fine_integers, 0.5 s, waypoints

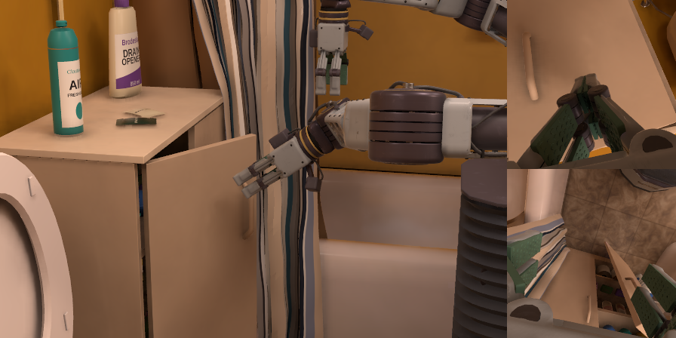R 566 -272 856, 0 0 -100, 0 100 0, 112. L 689 12 719, 81 -8 -58, 10 99 0, 0. Camera 310 1545 1220, 22 -93 -29, -97 -23 0
56569,-27202,85606,6,-31396,-13,11191,68868,1183,71925,1113,21911,-557,0

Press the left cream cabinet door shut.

56576,-27189,85604,8,-31406,2,11194,70059,319,72046,1021,21924,-499,49
